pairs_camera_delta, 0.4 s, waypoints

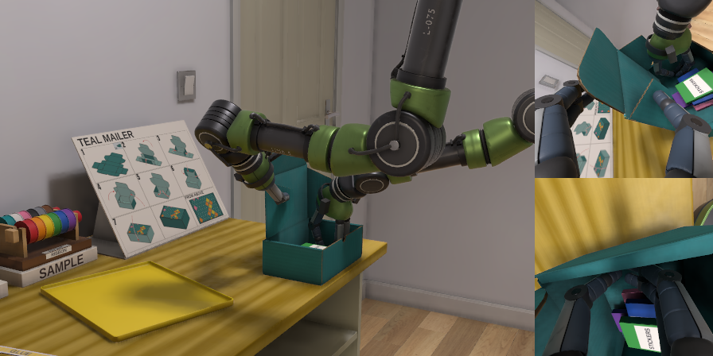R 132 159 1529, -14 90 42, 72 38 -58, 2, tips 0 -11 146, 12 9 147, -12 8 146. L 13 -6 1397, 30 11 95, 43 87 -24, 83, tips 0 51 146, 12 -49 147, -12 -50 147. Base. Camera 478, 1 -98 -20

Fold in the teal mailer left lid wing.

R: position x=+3 y=+15 z=+2 rotation rx=-0.1 ry=+0.5 rz=-0.7 grip=+20 thumb thumb_x=+0 thumb_y=-1 thumb_z=+0 index index_x=+0 index_y=+13 index_z=+4 middle middle_x=+0 middle_y=+27 middle_z=+7 | L: position x=+8 y=-14 z=+27 rotation rx=+12.3 ry=+2.0 rz=+3.6 grip=-8 thumb thumb_x=+0 thumb_y=-5 thumb_z=-1 index index_x=+0 index_y=+4 index_z=-1 middle middle_x=+0 middle_y=+4 middle_z=-1
